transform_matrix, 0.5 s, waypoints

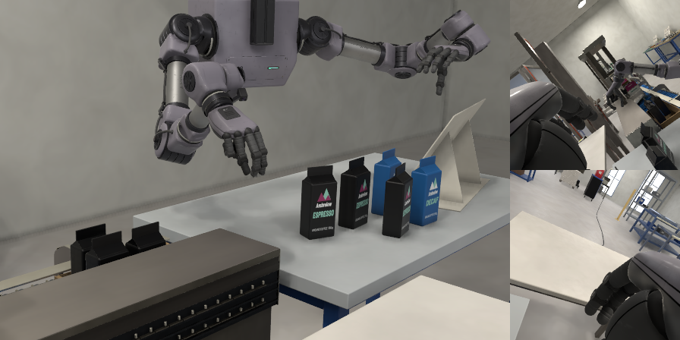R 641 -352 1021, 21 15 -97, 98 -4 20, 32, tips 15 23 124, 23 71 125, 5 70 125, -11 40 66, -27 37 59. L 452 332 1154, 15 -55 -82, -21 80 -57, 96, tips 15 12 123, 26 -106 124, 5 -106 125, -16 -106 122, -40 -102 103. Base. Camera 1784 -1059 1354, -82 51 -24, 52 85 3
right matrix: 0.007 0.978 0.208 0.641 0.989 -0.038 0.145 -0.352 0.150 0.205 -0.967 1.021; gripper: 0.032; thumb: 0.015 0.023 0.124; index: 0.023 0.071 0.125; middle: 0.005 0.070 0.125; ring: -0.011 0.040 0.066; little: -0.027 0.037 0.059
left matrix: -0.967 -0.208 0.149 0.452 -0.256 0.796 -0.548 0.332 -0.005 -0.568 -0.823 1.154; gripper: 0.096; thumb: 0.015 0.012 0.123; index: 0.026 -0.106 0.124; middle: 0.005 -0.106 0.125; ring: -0.016 -0.106 0.122; little: -0.040 -0.102 0.103
base: 0.000 0.000 0.000

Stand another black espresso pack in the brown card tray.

right matrix: 0.270 0.932 0.243 0.727 0.952 -0.295 0.075 -0.215 0.142 0.211 -0.967 1.030
left matrix: -0.967 -0.207 0.149 0.451 -0.255 0.797 -0.548 0.332 -0.005 -0.568 -0.823 1.154; thumb: 0.016 0.012 0.123; index: 0.026 -0.105 0.125; ring: -0.016 -0.107 0.122
base: -0.001 0.000 0.001
